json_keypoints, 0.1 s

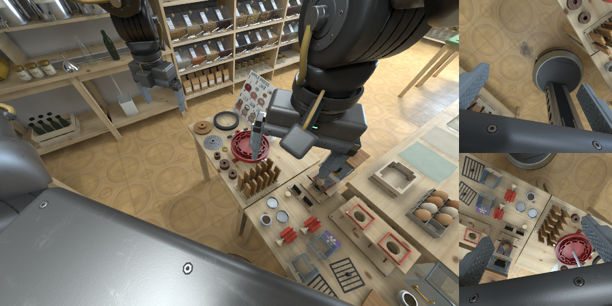R 317 -21 584, 0 0 -100, 0 100 0, 110. L 473 359 509, 0 0 -100, 0 -100 0, 110. Base. Camera 121 23 832, 57 20 -80, 33 -94 0
{"right": {"points": [317.0, -21.4, 703.6, 316.8, -86.3, 583.6, 316.9, 43.7, 583.7]}, "left": {"points": [473.3, 358.5, 628.8, 473.1, 293.6, 508.7, 473.0, 423.6, 508.9]}, "base": [0.0, 0.0, 0.000]}

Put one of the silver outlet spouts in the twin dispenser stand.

{"right": {"points": [316.5, -19.9, 703.8, 316.3, -84.9, 583.8, 316.5, 45.1, 583.8]}, "left": {"points": [472.7, 360.0, 628.6, 472.6, 295.0, 508.6, 472.6, 425.0, 508.5]}, "base": [0.1, 0.0, -0.077]}
